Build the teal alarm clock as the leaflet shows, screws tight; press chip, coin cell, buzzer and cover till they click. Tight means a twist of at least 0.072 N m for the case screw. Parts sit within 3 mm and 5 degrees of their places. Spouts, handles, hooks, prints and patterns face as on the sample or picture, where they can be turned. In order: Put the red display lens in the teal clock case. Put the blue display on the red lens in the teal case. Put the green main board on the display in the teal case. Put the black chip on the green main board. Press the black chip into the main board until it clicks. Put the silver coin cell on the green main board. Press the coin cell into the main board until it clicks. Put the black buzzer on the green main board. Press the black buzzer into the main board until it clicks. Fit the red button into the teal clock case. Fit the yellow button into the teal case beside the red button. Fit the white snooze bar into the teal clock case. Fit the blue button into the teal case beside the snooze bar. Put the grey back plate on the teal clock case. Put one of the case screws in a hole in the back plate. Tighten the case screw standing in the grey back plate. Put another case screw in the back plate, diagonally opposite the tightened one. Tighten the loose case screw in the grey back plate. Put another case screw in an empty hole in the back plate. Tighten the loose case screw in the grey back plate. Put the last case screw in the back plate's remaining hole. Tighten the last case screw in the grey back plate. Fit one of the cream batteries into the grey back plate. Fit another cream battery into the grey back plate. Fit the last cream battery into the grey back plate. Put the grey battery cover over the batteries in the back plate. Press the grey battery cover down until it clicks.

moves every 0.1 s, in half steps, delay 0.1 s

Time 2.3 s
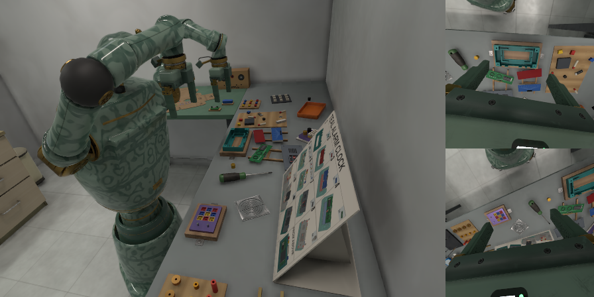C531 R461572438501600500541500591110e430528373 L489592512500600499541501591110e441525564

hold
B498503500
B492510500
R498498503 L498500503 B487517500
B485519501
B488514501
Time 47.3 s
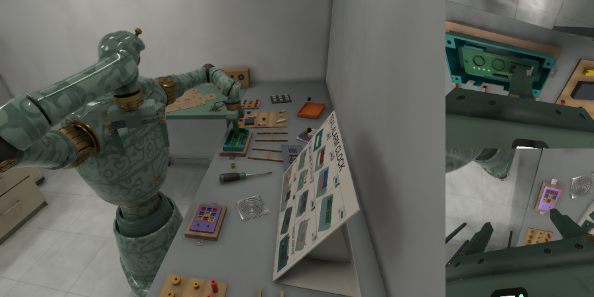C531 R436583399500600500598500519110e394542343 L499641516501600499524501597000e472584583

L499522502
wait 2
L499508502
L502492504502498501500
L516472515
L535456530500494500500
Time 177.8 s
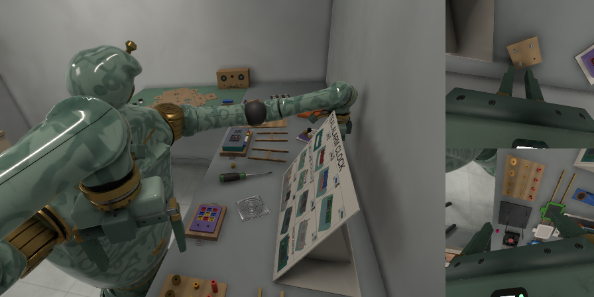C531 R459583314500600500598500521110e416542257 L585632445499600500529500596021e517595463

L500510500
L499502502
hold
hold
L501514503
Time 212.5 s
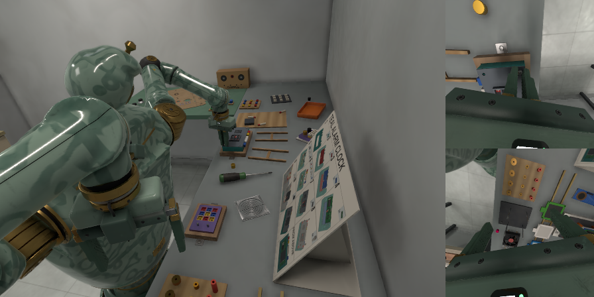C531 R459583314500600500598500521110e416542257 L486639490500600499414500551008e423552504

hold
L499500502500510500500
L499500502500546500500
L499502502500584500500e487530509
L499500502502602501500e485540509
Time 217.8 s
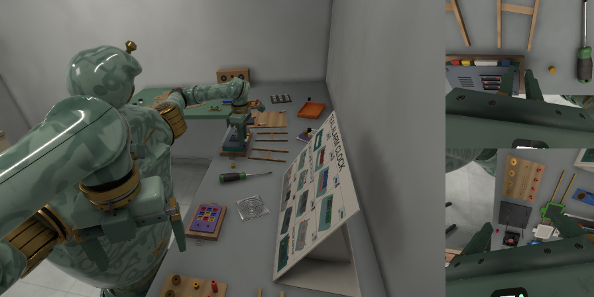C531 R459583314500600500598500521110e416542257 L508631480500600499461499408021e445587513

L598500459501434498500e608476484
L598500459501434498500
L601500458500436496500
L601498458500434496500
L599498461499434497500
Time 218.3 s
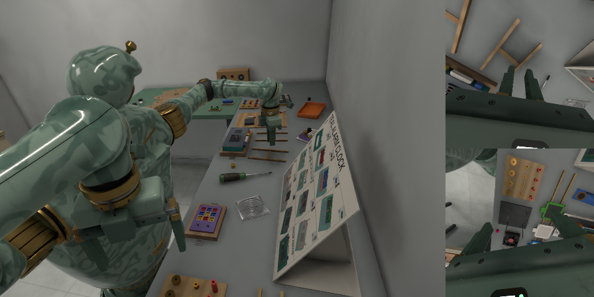C531 R459583314500600500598500521110e416542257 L536631469500600500522500402021e475581507

L599500461499434497500
L597500460502434497500e583484442
L597502460502434497500e582486432
L596504462502434497500e577490426
L575516472502436497500
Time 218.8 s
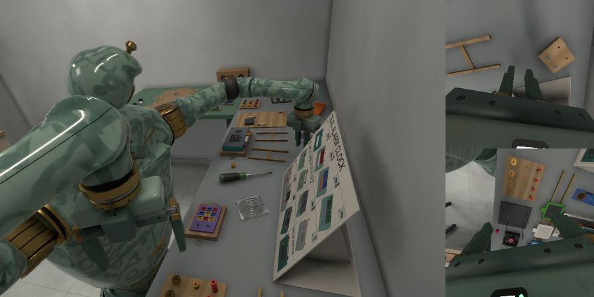C531 R459583314500600500598500521110e416542257 L563631457499600500576500435021e500578492

L554522483500436496500
L530522493500434496500
L513518499502438497500
L504510500501462498500
hold
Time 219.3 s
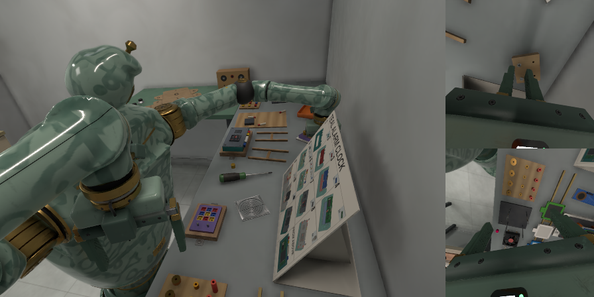C531 R459583314500600500598500521110e416542257 L576637452500600500600500490021e510578480

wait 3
L499498502
hold
L499498502
hold
L497498501
hold
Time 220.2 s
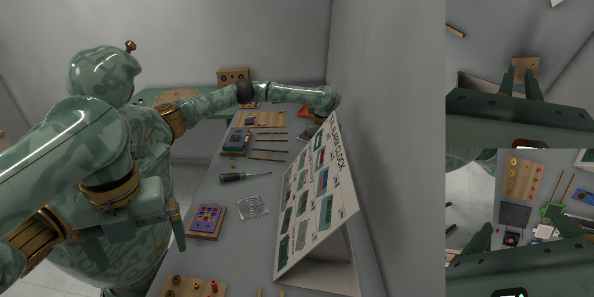C531 R459583314500600500598500521110e416542257 L576637452500600500600500495021e510578480

L499500502
L497512501498498499500
L494526498496498500500
L494532498496500500500
L498528499
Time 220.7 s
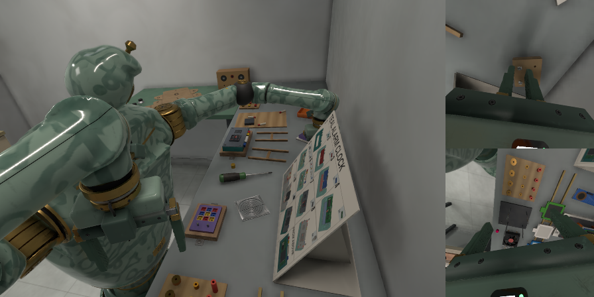C531 R459583314500600500598500521110e416542257 L575641452500600498600500496021e509579481

L498522499
L498514499
hold
L499502502
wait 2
L500496500
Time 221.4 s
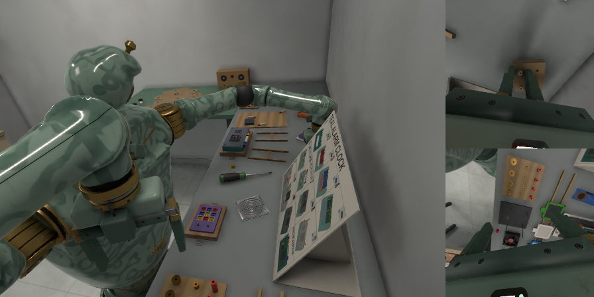C531 R459583314500600500598500521110e416542257 L575645452500600498600499496021e509581481

L500492500
hold
hold
hold
L499498502498500499479
hold
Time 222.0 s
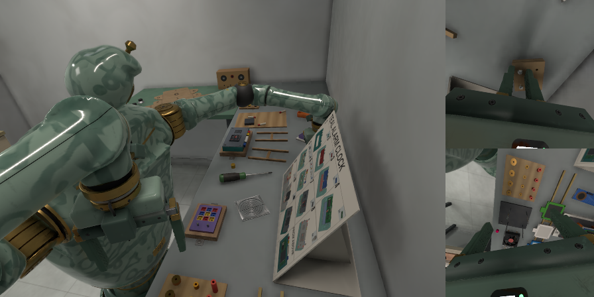C531 R459583314500600500598500521110e416542257 L575644452500600498600499496021e509581481

L498498499500500500500
hold
hold
hold
L499496502
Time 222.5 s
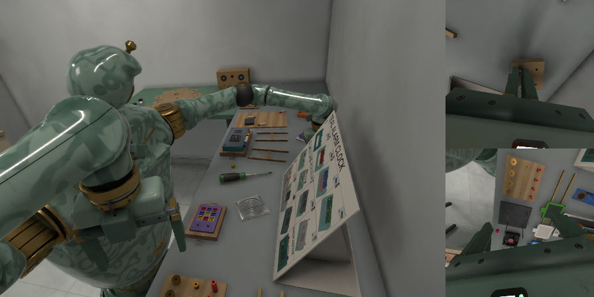C531 R459583314500600500598500521110e416542257 L575644452501600497600499496008e509581481

L499484502
L499468502500496500500
L491448506500470500500e491474511
L479434518500444500500
L462442537502432501500
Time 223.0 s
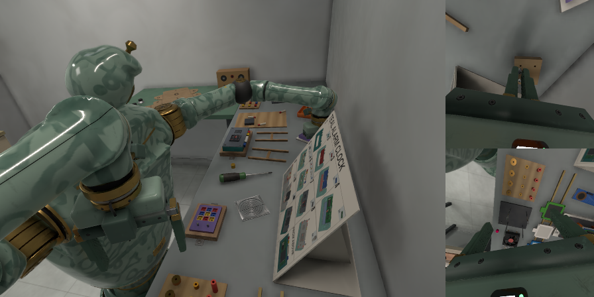C531 R459583314500600500598500521110e416542257 L575637453501600497600499506008e508578482

L445460552501428503500
L437478561499428502500
L432490565499428502500
L431496567499428502500
L431500567501428503500
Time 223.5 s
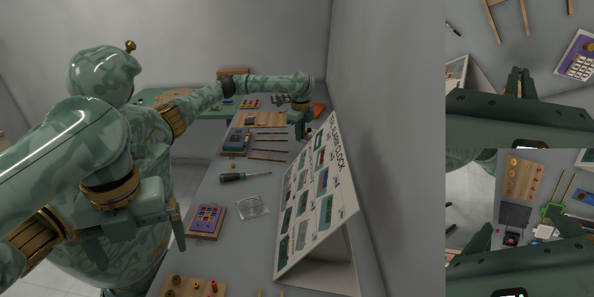C531 R459583314500600500598500521110e416542257 L560628466501600498575500567008e494576497

L429500566501428503500
L429500566502426501500
L431498567502426501500
L431498567501426503500e423526527
L431500567499428502500e425526523
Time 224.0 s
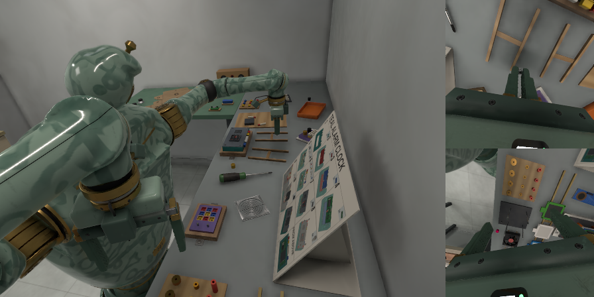C531 R459583314500600500598500521110e416542257 L541628484501600499515501599008e473582508

L429500566500428500500e424522518
L428498568502428501500e423512512
L428500568502428501500e425508509
L433500564502428501500e427504506
L432498565502428501500e427494503
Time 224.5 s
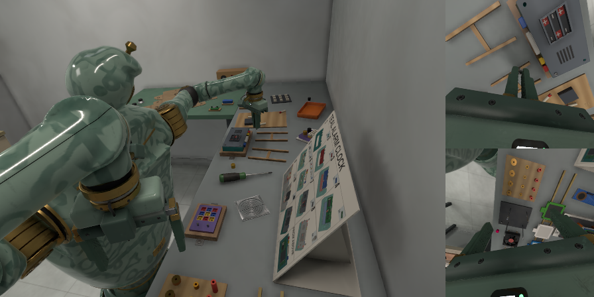C531 R459583314500600500598500521110e416543257 L520628504501600499443501582008e452588513

L432498565500428500500e433488500
L432500565500428500500e436488497
L433502564502430501500e438492493
L435508560502430501500e442496491
L446516551503428499500e453494491
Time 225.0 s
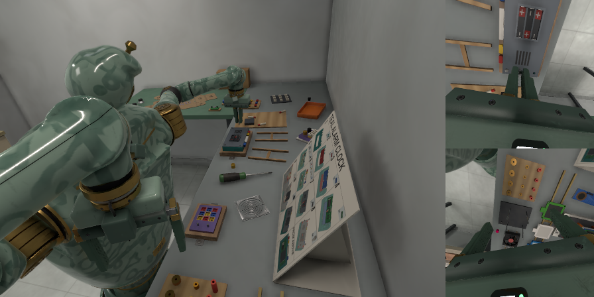C531 R459583314500600500598500521110e416542257 L504628520500600499406500534008e433586512

L460522536503432499500e467494493
L478522519501442498500e483492496
L493518507500456500500e489496498
L499510502500476500500
L500504500
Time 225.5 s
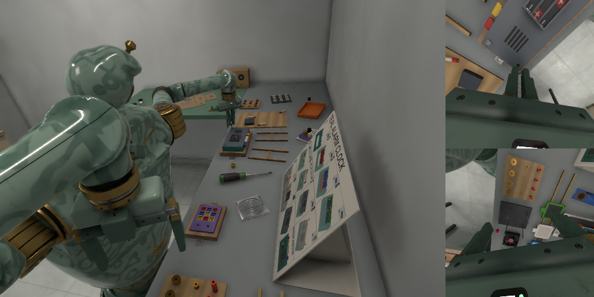C531 R459583314500600500598500521110e416542257 L495634528499600500404499473008e425584510

hold
hold
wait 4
L501500498
hold
hold
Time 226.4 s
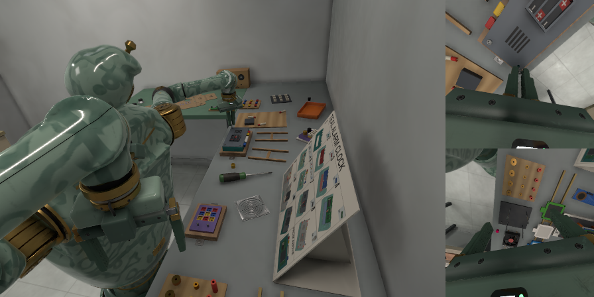C531 R459583314500600500598500521110e416542257 L495634528500600500404500472008e425584510

hold
L502504501501500498500
L504508500
L503508499499500497500
L501506498
L498506499
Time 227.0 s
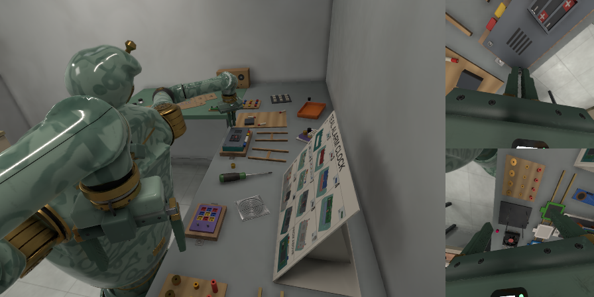C531 R459583314500600500598500521110e416542257 L496636528501600500404501472008e425586510

L500504500
L500502500
L500502500
L498502499
hold
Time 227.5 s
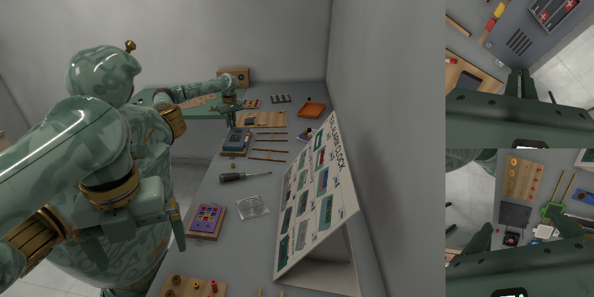C531 R459583314500600500598500521110e416542257 L496637528501600500404501472008e425586510

hold
L499500502
hold
L502502501
hold
L498500499
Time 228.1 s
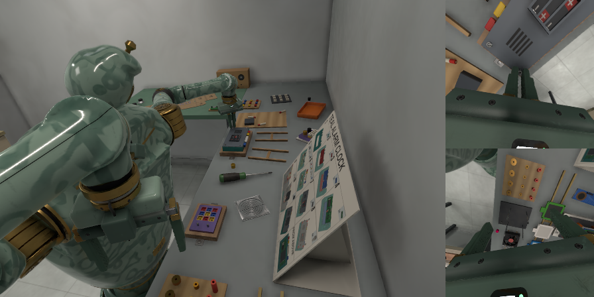C531 R459583314500600500598500521110e416542257 L496637528501600500404501472008e425586510

hold
hold
hold
L500502500
L500504500
L500504500
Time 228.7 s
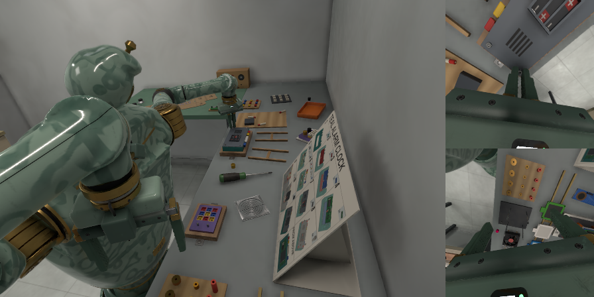C531 R459583314500600500598500521110e416542257 L496638528501600500404501472008e425586510

L500504500
hold
L500502500500508500500
L500502500500546500500e499524497
L498502499501584503500e500538496
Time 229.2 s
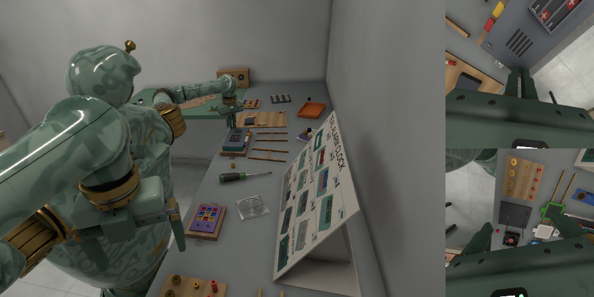C531 R459583314500600500598500521110e416542257 L496639528502600500403501475008e425587510

L498502499501602503500e503540495
L500502500499608502500e508538495
L500500500499608502500e510540495
L499500502501606503500
L497500501502606501500e512536493
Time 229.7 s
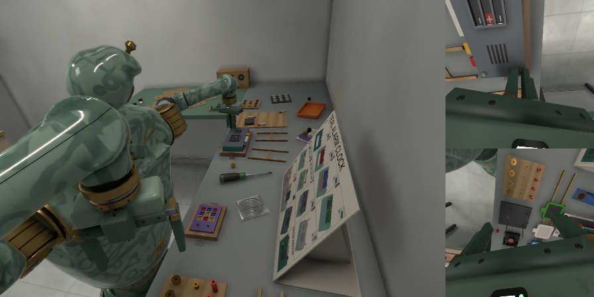C531 R459583314500600500598500521110e416542257 L496639528502600499421502562008e427597509

L498500499502608501500
L500500500501606503500
L500500500501608503500e506508499
L500500500502608501500e500500500
L500500500502606501500e497496501
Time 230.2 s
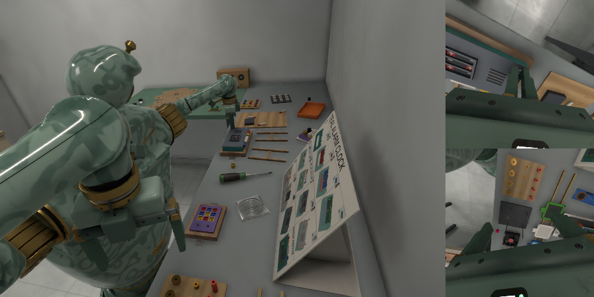C531 R459583314500600500598500521110e416542257 L496639528502600499501501600008e429604508

L500500500501606503500
L500500500501606503500e503504499
L500500500500606500500e497496501
L497500501500604500500
L497500501501604503500e503504499
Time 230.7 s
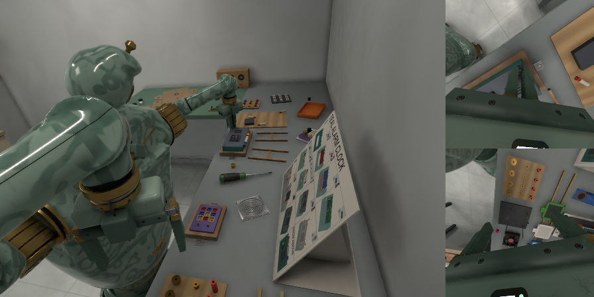C531 R459583314500600500598500521110e416542257 L496639528502600499591499542008e429604508

L500500500501606503500e502498501
L500500500502608501500e499494502
L500500500500608500500e497496501
L500500500499606502500
L500500500501606503500e503504499
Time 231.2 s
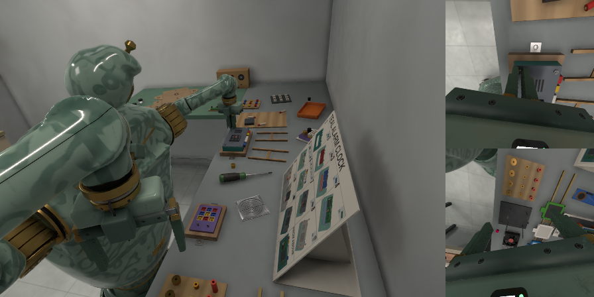C531 R459583314500600500598500521110e416542257 L496639528502600499584498446008e429604508

L500500500502606501500e499494502
L497500501500606500500
L498500499499606502500
L500500500501598503500
L500500500502562501500
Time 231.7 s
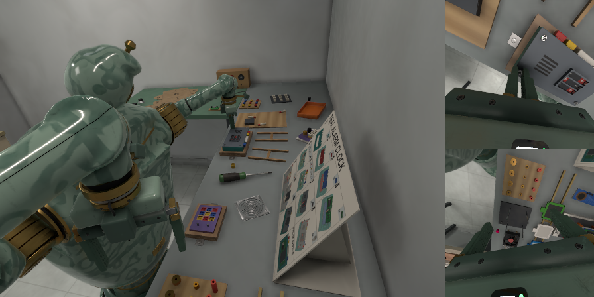C531 R459583314500600500598500521110e416542257 L496639528502600499508499400008e429606507

L500500500500522500500
hold
hold
L500500500500498500510
L500498500500498500506
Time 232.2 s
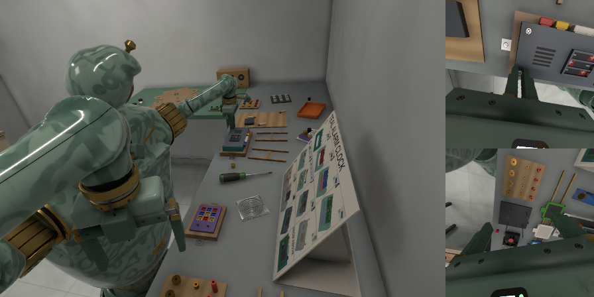C531 R459583314500600500598500521110e416542257 L496639528501600499471500404008e430607507

L500498500500500500500
hold
L497500501500476500500
L497500501499432497500e488482504
L500498500499402497500
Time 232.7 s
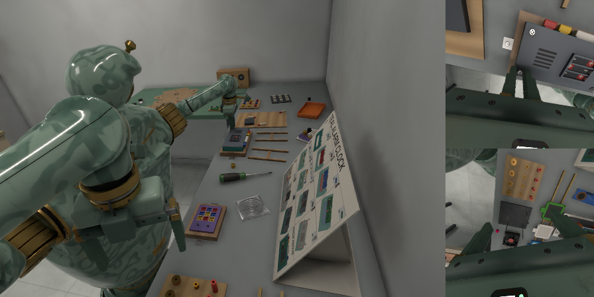C531 R459583314500600500598500521110e416542257 L496639528501600499486500401014e430606507

L500498500500392500500e492464509
L500500500500390500500
L499500502499392497500e487462506
L499500502499392497500e490464505
L498500499499392497500
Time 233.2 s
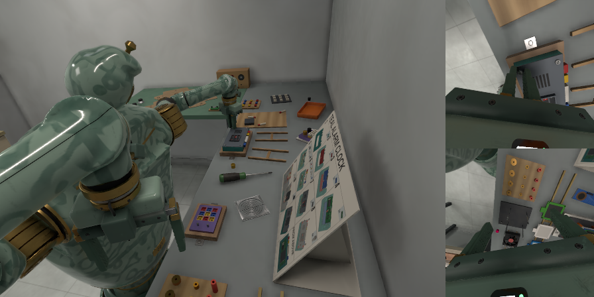C531 R459583314500600500598500521110e416542257 L496639528501600499570499429014e427596509

L498500499501392498500e491462503
L500498500500392500500e498468503
L500498500498390499500
L500500500499392497500e496462502
L497500501499392497500
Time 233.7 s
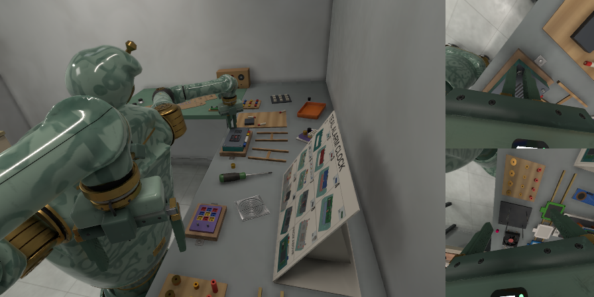C531 R459583314500600500598500521110e416542257 L496639528501600499594499535014e425586510

L499500502498392499500e502462501
L500498500498392499500
L500498500501392498500e503464499
L498500499501392498500
L498500499498392499500e507462497
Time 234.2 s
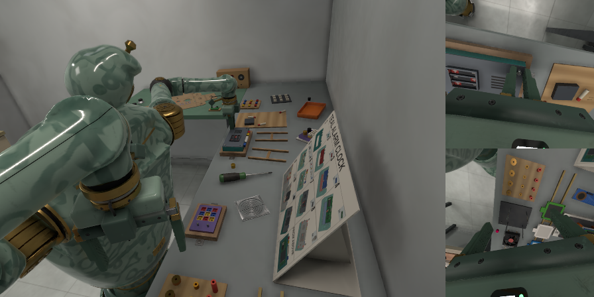C531 R459583314500600500598500521110e416542257 L496639528502600500527500596014e425575510

L500500500498392499500
L500500500499392497500e509464497
L498498499499390497500
L498498499499392497500e512462493
L500500500498392499500
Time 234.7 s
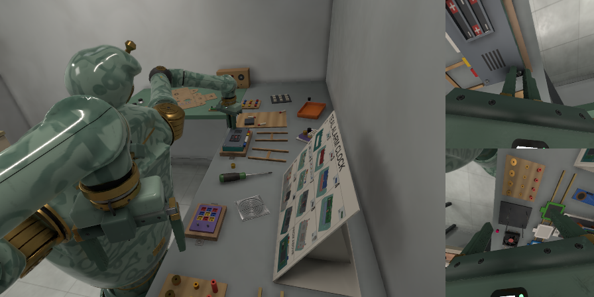C531 R459583314500600500598500521110e416542257 L496639528502600500431501572014e428564509

L500500500498392499500e516464494
L499498502501416498500
L497498501501458498500
hold
L500500500
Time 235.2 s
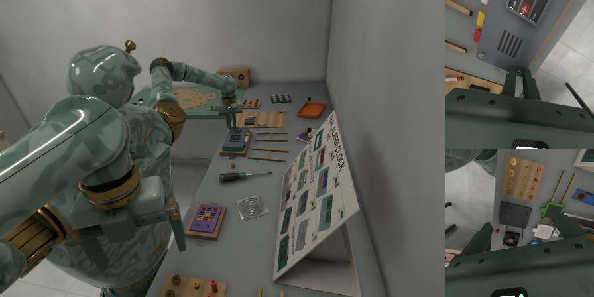C531 R459583314500600500598500521110e416542257 L496639528502600500400502499014e432555508

L500500500500502500486
hold
hold
hold
L500498500500524500500
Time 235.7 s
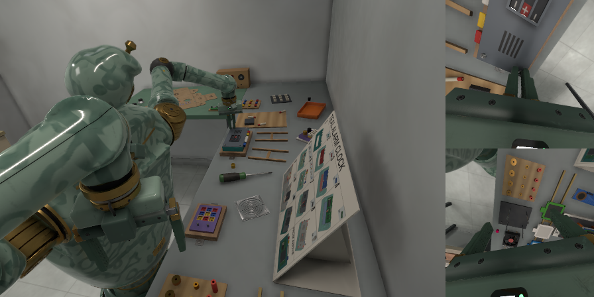C531 R459583314500600500598500521110e416542257 L496639528502600500400502500008e432555508

L500498500499568502500e487528506
L500498500499596502500
L500500500500604500500e481540507
L498500499502604501500
L497498501501604503500e490540505
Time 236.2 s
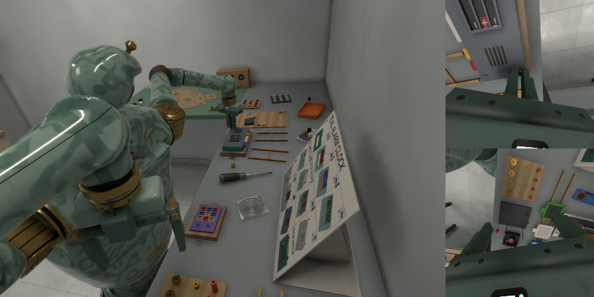C531 R459583314500600500598500521110e416542257 L496639528502600499427502568008e428563509

L500498500501604503500
L500498500502604501500e491540503
L499498502502606501500
L499500502502606501500e496538502
L500500500501606503500e494540501
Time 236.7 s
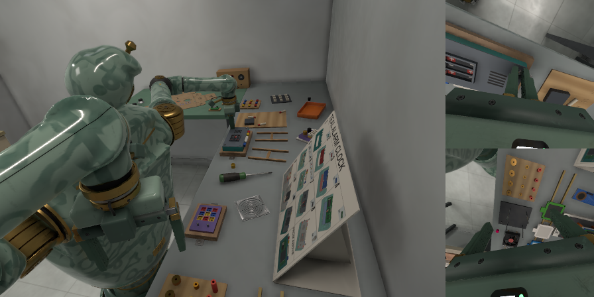C531 R459583314500600500598500521110e416542257 L496639528502600499519500598008e426573510

L498498499502604501500
L498498499502604501500e500538500
L500498500501606503500
L500498500501606503500e501538498
L500498500500604500500
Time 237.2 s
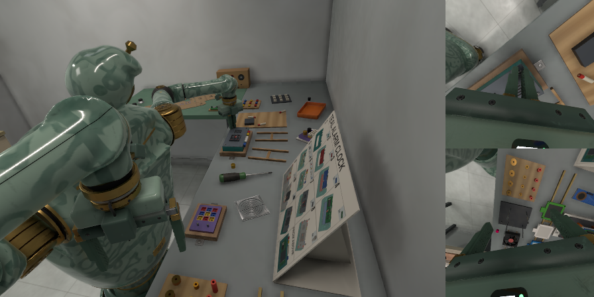C531 R459583314500600500598500521110e416542257 L496639528501600499589499545008e425583510

L500498500500606500500e502540497
L498498499502606501500
L498498499502604501500e503538495
L500498500501604503500
L500498500499606502500e510538495
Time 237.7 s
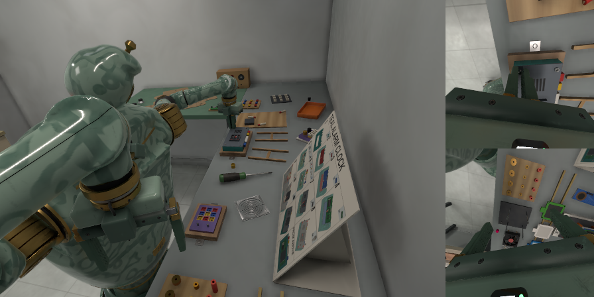C531 R459583314500600500598500521110e416542257 L496639528502600499580498440008e426594509

L500500500499604502500
L500500500500606500500e508540491
L497498501502604501500e513538491
L498498499502606501500
L500498500501606503500e517532492
